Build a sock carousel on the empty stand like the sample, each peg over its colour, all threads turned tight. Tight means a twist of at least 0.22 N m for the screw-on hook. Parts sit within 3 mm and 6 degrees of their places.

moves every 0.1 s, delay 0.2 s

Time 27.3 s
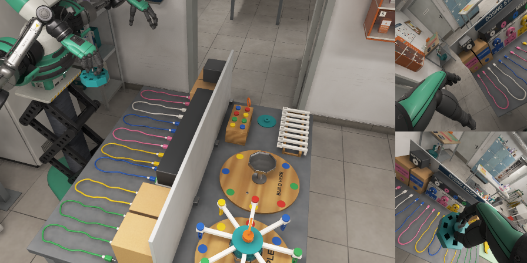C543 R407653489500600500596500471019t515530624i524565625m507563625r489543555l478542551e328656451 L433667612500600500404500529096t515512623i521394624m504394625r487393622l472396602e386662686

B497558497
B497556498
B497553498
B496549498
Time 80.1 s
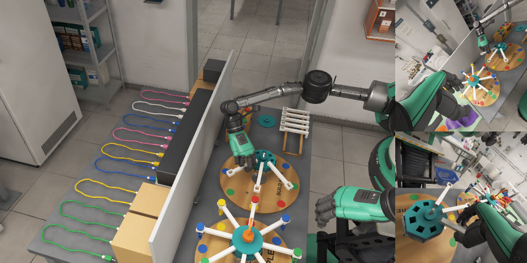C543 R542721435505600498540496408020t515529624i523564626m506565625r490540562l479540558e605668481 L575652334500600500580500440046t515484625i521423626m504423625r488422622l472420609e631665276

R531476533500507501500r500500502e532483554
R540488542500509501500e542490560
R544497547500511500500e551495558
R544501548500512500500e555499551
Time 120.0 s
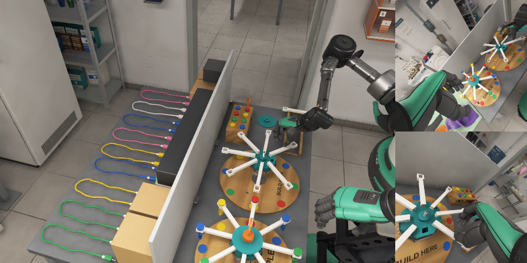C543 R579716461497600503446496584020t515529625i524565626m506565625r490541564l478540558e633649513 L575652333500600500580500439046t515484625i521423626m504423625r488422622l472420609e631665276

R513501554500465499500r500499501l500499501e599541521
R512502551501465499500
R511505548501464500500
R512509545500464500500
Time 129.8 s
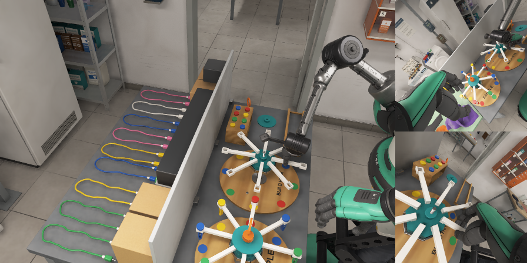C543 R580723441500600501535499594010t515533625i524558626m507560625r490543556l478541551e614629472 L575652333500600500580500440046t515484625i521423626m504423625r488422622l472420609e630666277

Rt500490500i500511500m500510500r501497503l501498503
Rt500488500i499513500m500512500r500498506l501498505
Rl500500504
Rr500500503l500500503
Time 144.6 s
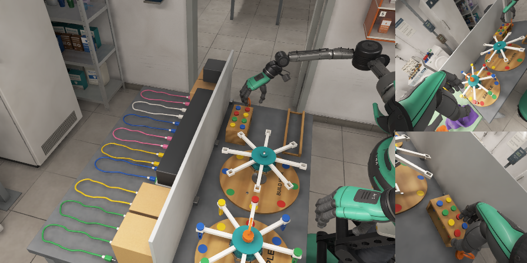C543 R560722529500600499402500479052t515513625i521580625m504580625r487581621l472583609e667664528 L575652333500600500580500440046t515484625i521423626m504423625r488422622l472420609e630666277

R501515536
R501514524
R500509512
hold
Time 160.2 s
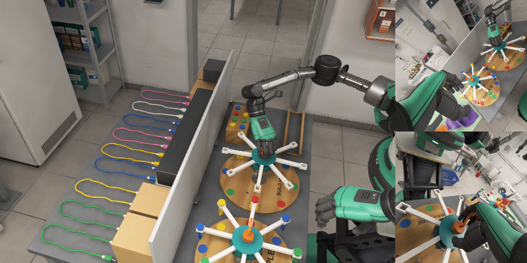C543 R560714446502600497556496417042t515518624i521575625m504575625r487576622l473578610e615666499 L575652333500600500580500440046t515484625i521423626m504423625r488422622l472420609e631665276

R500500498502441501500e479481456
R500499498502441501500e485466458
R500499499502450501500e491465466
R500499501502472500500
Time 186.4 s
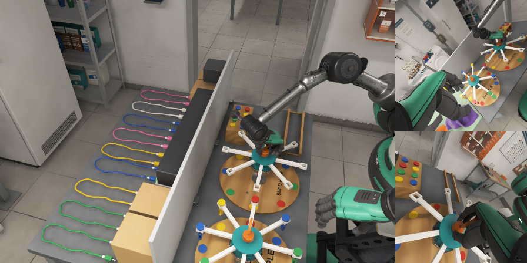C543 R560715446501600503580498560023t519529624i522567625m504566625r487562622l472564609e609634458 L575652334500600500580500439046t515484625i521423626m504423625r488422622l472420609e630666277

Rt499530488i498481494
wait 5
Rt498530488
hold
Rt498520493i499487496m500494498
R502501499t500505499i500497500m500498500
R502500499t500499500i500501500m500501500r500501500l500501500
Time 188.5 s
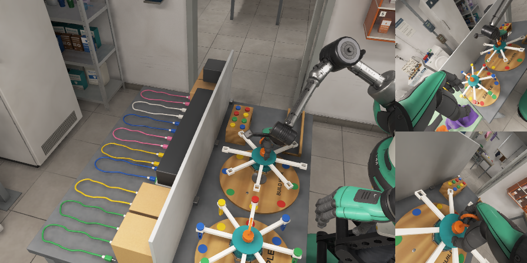C543 R560715445499600502494498600042t516518624i521575626m504575625r487575622l472577610e613632476 L575652333500600500580500439046t515484625i521423626m504423625r488422622l472420609e630666277

R501499500501442501500e532496542
R501499500500442500500
R500499501500443500500e537508543
R500500502500445501500
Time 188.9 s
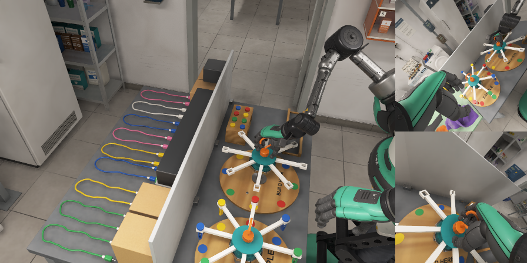C543 R561715445497600501422497562041t515519624i521575626m504575625r487575622l472577610e624631494 L575652333500600500580500439046t515484625i521423626m504423625r488422622l472420609e630666277

R500500502500451501500e528511528
R500501502500458500500
R499500502500462500500
R498501502499464500500e507521514
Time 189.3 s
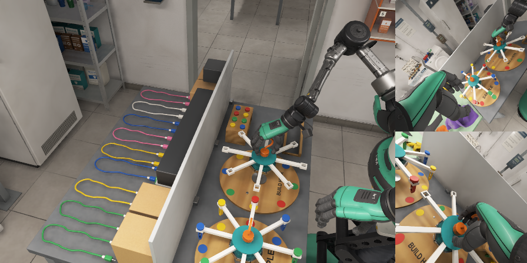C543 R561715444498600499401498489041t515519624i521575626m504575625r487575622l472577610e637636510 L575651334500600500580500440046t515484625i521423626m504423625r488422622l472420609e630666277

R498500502499466500500e502535516
R498500503500466500500e497545515
R499500504501462500500e492549510 Le500499500
R499501503500457500500e485549502
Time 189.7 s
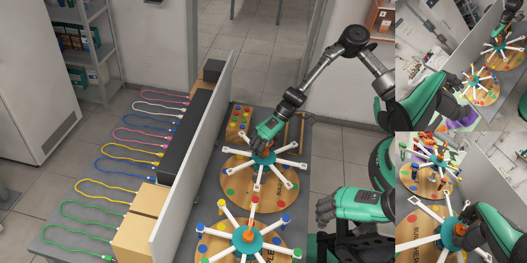C543 R561715444499600498419498441041t515519624i521575626m504575625r487575622l472577610e641644516 L575652333500600500580500440046t515484625i521423626m504423625r488422622l472420609e630666277

R500501501500452500500
R499500500500447501500
R499500500500443501500
R499500500500441500500
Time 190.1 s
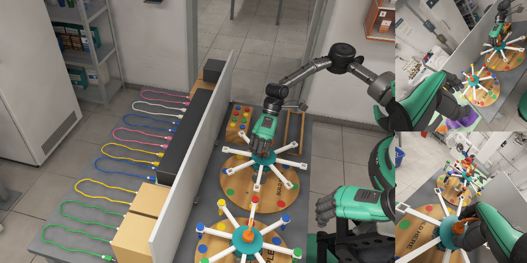C543 R561715445501600498467498406041t515519624i521575626m504575625r487575622l472577610e635662517 L575651334499600500580500440046t515484625i521423626m504423625r488422622l472420609e630665276

R499501499500441500500e457504458
R499501499501441500500e458495452
R499500500501441501500
R499499500502441501500e471490452
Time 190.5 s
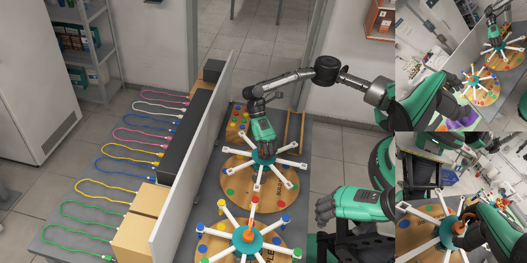C543 R561715445502600497546496412041t515519624i521575626m504575625r487575622l472577610e619667504 L575652334500600500580500440046t515484625i521423626m504423625r488422622l472420609e630665276

R499500499502442501500e479481456
R499499499502442501500e485466458
R500499500502450501500e491465467
R500498501502471501500
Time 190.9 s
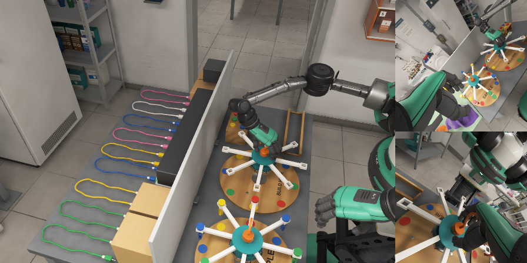C543 R560715445503600498597497475041t515519624i521575626m504575625r487575622l472577610e607663485 L575651334500600500580500440046t515484625i521423626m504423625r488422622l472420609e630665276

hold
hold
hold
R499500501501500500500
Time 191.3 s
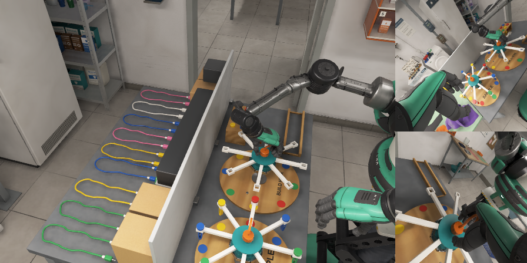C543 R560715445503600501598497521041t515519624i521575626m504575625r487575622l472577610e605655477 L575652333500600500580500440046t515484625i521423626m504423625r488422622l472420609e630665276

Rt500502500i500498500m500499500r500498500l500499500
Rt500505500i500494500m500495500r500495500l500496500
Rt500505500r500495500
Rt500505500i500494500m500495500r500495500l500496500
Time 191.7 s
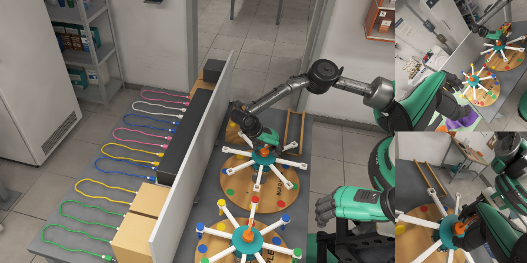C543 R560715446503600502598497521041t515519624i521575626m504575625r487575622l472577610e605655476 L575652333500600500580500440046t515484625i521423626m504423625r488422622l472420609e630665277

Rt500504500i500494500m500495500r500494500l500496500
Rt500504500i500494500m500495500r500495500l500495500
Rt500499500i500499500m500495500r500494500l500495500
Rt500499500m500495500r500494500l501494500
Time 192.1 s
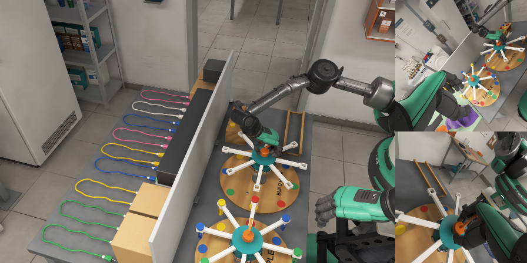C543 R560715446503600502598497521028t515525625i521568626m504567625r487567622l472571610e605655476 L575652334500600500580500439046t515484625i521423626m504423625r488422622l472420609e630665277

Rt501511498i500492498m500498499r500495500l501493500
Rt502523494i499486496m500497498
R500500500500502500500t502527492i499485496m500496498
R500501500500519500500t502525492m500495498
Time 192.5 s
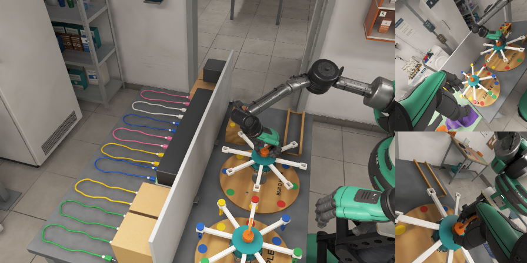C543 R560715446503600502598497521026t515524625i521567626m504565626r487561622l473565610e605655476 L575652334500600500580500439046t515484625i521423626m504423625r488422622l472420609e630665276

R500502500500541500500i499484495m500494498r500499500l500499500e505506517
R500503501499555500500t504527490i499481494m501493497
R500502501499558500500t504529489i499479493m501492497e517500538
R500502500499548500500t505532487i499478492m501491497
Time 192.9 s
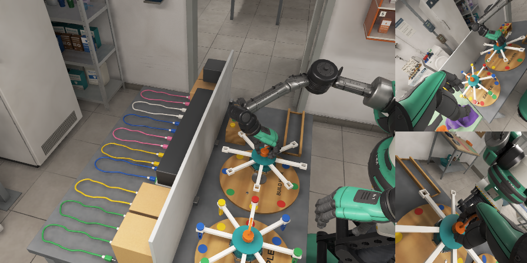C543 R560715446503600501600497494023t514528624i521567626m504565625r487560622l473562610e606656479 L575652333500600500580500440046t515484625i521423626m504423625r488422622l472420609e630665277

R500501500500535500500
R500501499500526500500
R500501499499524500500t506532487m500490496
R501501499499523500500
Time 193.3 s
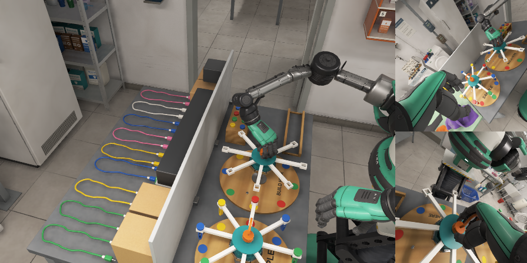C543 R560715446503600499571498429023t513528624i522567626m504566625r487559622l473561610e613656495 L575652334500600500580500440046t515484625i521423626m504423625r488422622l472420609e630665276

R501501499500523500500
R500501499500523500500
R500501499500524500500
R500501499499524500500t508532487
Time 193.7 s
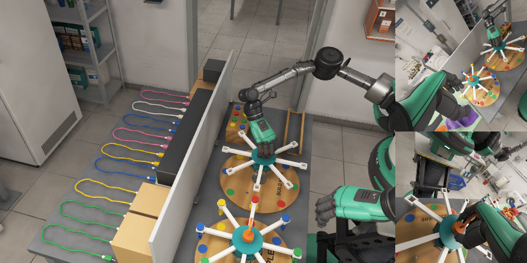C543 R560716446503600498548497412023t513528624i522566626m504565625r487559622l473561610e618656501 L575652334500600500580500439046t515484625i521423626m504423625r488422622l472420609e630665276

R500501499499523501500
R500501499500523501500
R500501498500524500500
R500501498500524500500e516491510
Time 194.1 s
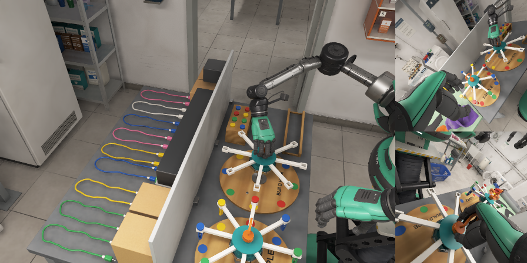C543 R560716446502600497516497401023t513528624i522566626m504565625r487559622l473561610e625655508 L575651334500600500580500439046t515484625i521423626m504423625r488422622l472420609e630665276

R500500498500523500500t510533487
R500500498500518500500
R500500498499513500500t512533487
R500501498499509500500
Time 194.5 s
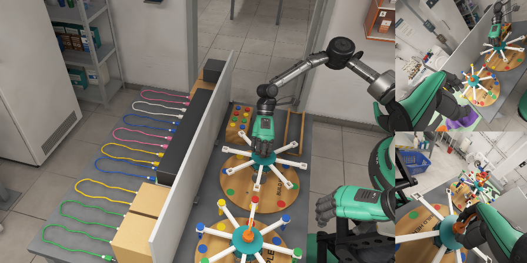C543 R560716446501600498483498401022t511528624i523565626m504565625r487559622l473561610e632652513 L575651334500600500580500439046t515484625i521423626m504423625r488422622l472420609e630665276

R500501498500508500500t514533486
R500501498500508500500e504492500
R500501498500508500500
R500500498500508500500
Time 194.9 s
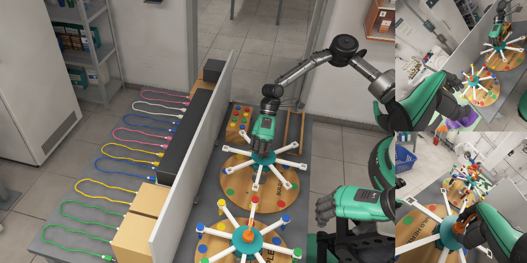C543 R560716446500600497467497405022t511528624i523565625m504565625r487559622l473561610e635649514 L575651334500600500580500440046t515484625i521423626m504423625r488422622l472420609e630665277

R500500498500509500500t515534486
R500501498500509500500
R500501498500508500500
R500500498500508501500t517534486
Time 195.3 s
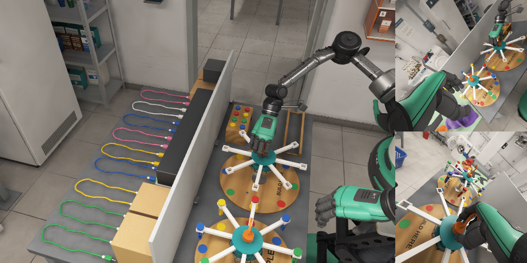C543 R561716446500600497458497409023t511527624i523565625m504565625r487559622l473561610e636647514 L575651334500600500580500440046t515484625i521423626m504423625r488422622l472420609e630666277

R500500499500498500500
hold
R500500499
R501500499500501500500
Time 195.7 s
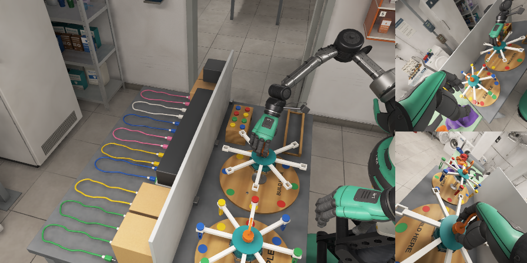C543 R560716446500600497453497412023t512528624i523565626m504565625r487559622l473561610e637646515 L575651334500600500580500439046t515484625i521423626m504423625r488422622l472420609e630666277

hold
R500500499500502500500t516535485i497479492
R500501498500506500500
R501501498500511500500
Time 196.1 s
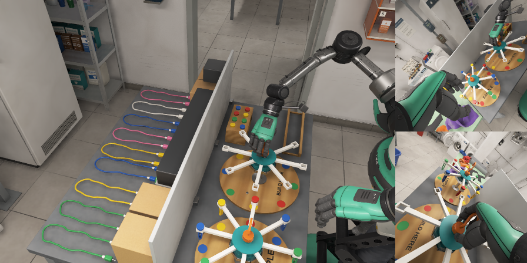C543 R560716446500600497455497411023t513527624i523565626m504565625r487559622l473561610e637647515 L575652334500600500580500440046t515484625i521423626m504423625r488422622l472420609e630666277

R501501498500513500500
R501501498500512500500
R501501499500509500500t517535485i498479493
R500501499500507500500
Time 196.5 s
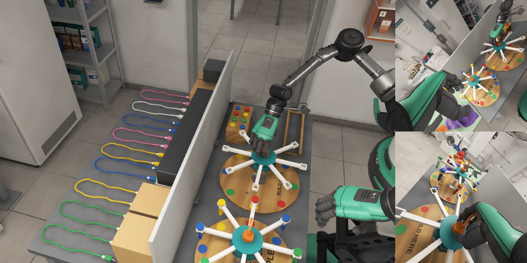C543 R560716446500600497445498416023t513527624i522565626m504565625r487559622l473561610e638645514 L575651334500600500580500439046t515484625i521423626m504423625r488422622l472420609e630666277

R500500499500499500500
hold
R500500499
hold
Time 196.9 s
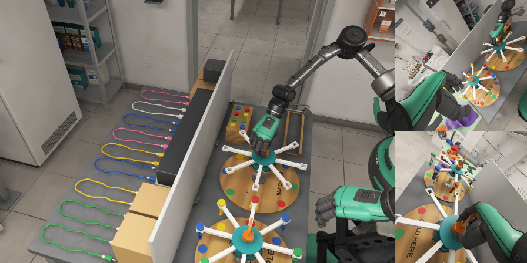C543 R560716446500600497440498420023t512527624i522566626m504565625r487559622l473561610e639643514 L575651334500600500580500440046t515484625i521423626m504423625r488422622l472420609e630666277

hold
R500498499500496500500t513528490i498482494m500493498
R500497499500491500500t506511497i499493498m500497499
R500497499500493500500t500499500i500501500m500501500
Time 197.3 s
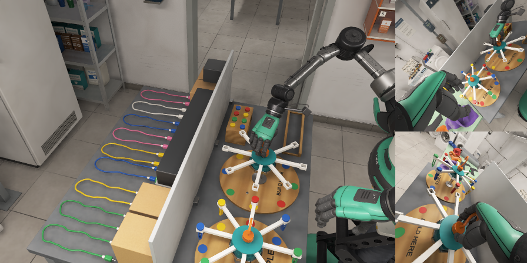C543 R560716446500600497442497419023t513527624i522566626m504565625r487559622l473561610e639644514 L575652334500600500580500440046t515484625i521423626m504423625r488422622l472420609e630666277

Rr500502500l500502500
R501496499t500499500i500502500m500502500r500503500l500503500
R501494500t500499500i500502500m500503500r500503500l500503500
R500488500t501496500i500505500m500505500r500506500l500506500
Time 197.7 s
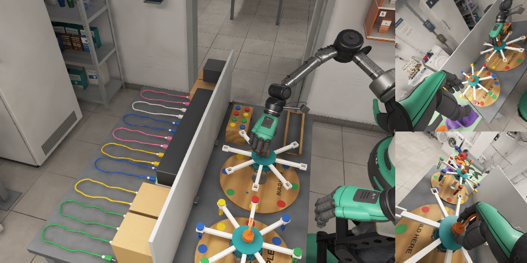C543 R560715445500600497449497414027t513524624i522568626m503566625r487560622l473562610e638646515 L575652334500600500580500440046t515484625i521423626m504423625r488422622l472420609e630666277

R500481500t502491499i500509499m500510500r500510500l500514500
R500472500t502488500i500512499m500514500r500514500l499516500e505488498
R501466500m501510500r500511500l500513499e506487498
R501463500t500496500r500511500l500508499e505487497
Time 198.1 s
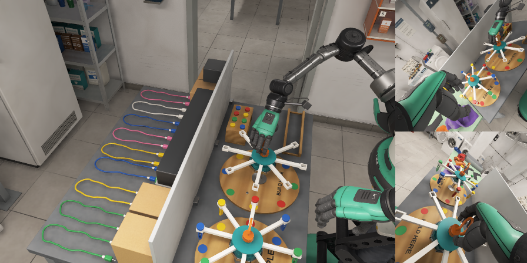C543 R560709445500600497449497414041t514518624i522575626m503574625r487569622l473573610e639645515 L575652334500600500580500440046t515484625i521423626m504423625r488422622l472420609e630666277

R501466500t500499500e505490498
R500472500i499500500e504491498
R500480500500499500500
R500488500
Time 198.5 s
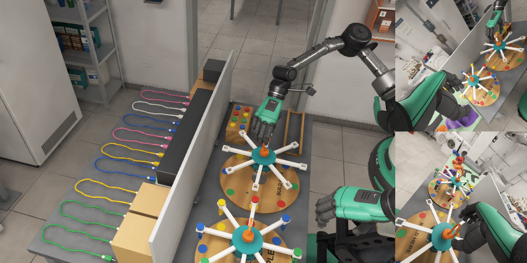C543 R561695445500600497448497414054t515512624i522582625m504582625r487581622l472584609e641640514 L575652333500600500580500440046t515484625i521423626m504423625r488422622l472420609e630666277

hold
hold
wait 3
R500501500
hold
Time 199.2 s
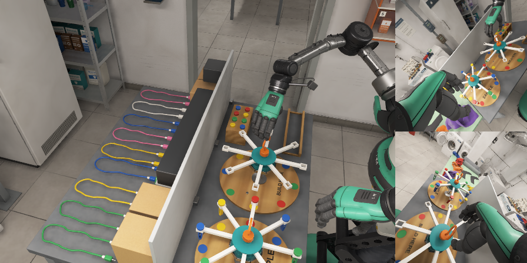C543 R561691445500600497449497414055t515512624i521581625m504582625r487582622l472584609e642638514 L575652334500600500580500440046t515484625i521423626m504423625r488422622l472420609e630665277

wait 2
Ri500501500
Rt500494501i501507502m500504501r500494498l500498500
Rt500486501i502514501m501512501r501476489l502484499
Rt500480499i503520499m501519500r502460465l505464486
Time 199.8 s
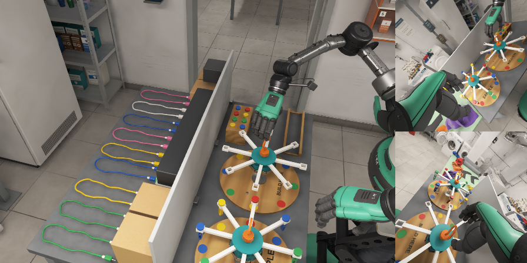C543 R561691445500600497449497414055t515512624i521582625m504582625r487582622l472584609e642639514 L575652334500600500580500440046t515484625i521423626m504423625r488422622l472420609e630665277

Rt500482498i502514498m502520499r503467451l507458462
Ri501510498l504473456
Rr501497482l501492468
Rr500500496l500500489
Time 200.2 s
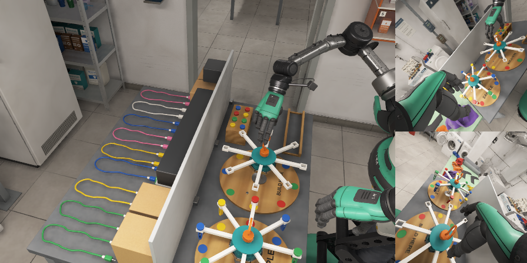C543 R561691445500600497449497414096t515490624i523603625m506603626r490540579l479540583e642639514 L575652334500600500580500440046t515484625i521423626m504423625r488422622l472420609e630665277

Rr500501496l501501496
R499497506500501500500t500510501i500495501m500494500l500501497 Lt500504500i500496500m500496500r500496500l500496500
R497494515500502500500t500515501i500489501m500488500
R493494529500504500500t500515501i500488501m500488500l500500499 Li500496500
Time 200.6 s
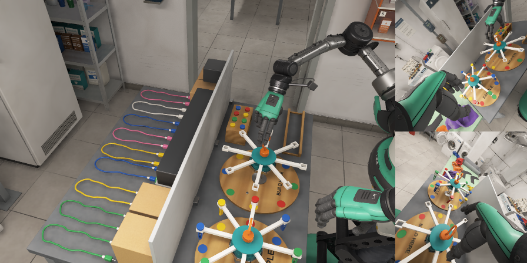C543 R561691446500600497449497414096t515488623i524606624m506606625r490540568l479539562e642639514 L575652333500600500580500440046t515484625i521423626m504423625r488422622l472420609e630665277

R491499543501506500500t500512500i500488500m500488500e511506508
R488509553501508500500t500513500i500489500m500488500e511509509
R487520557501509500500t500514500i500489500m500488500e510513510
R487530557501511500500t500513500i500489500m500488500e508517510
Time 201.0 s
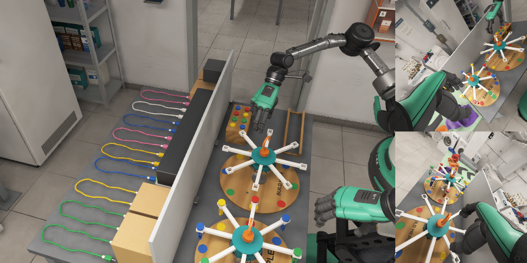C543 R557690459499600498444498418069t515506624i524590626m506591625r490540567l479539560e645640516 L575652333500600500580500440054t515487624i521419626m504419625r488418622l472417609e630666277

R487536555501512500500t500510500i500489500m500488500e506516508
R488539553501512499500t500503500i500488500m500489500e502516506
R488541551501511499500t501506499i500496499m500496499r500500499l500500499e499515504
R490543544501510500500t500499500i500498500m500499500l500500499
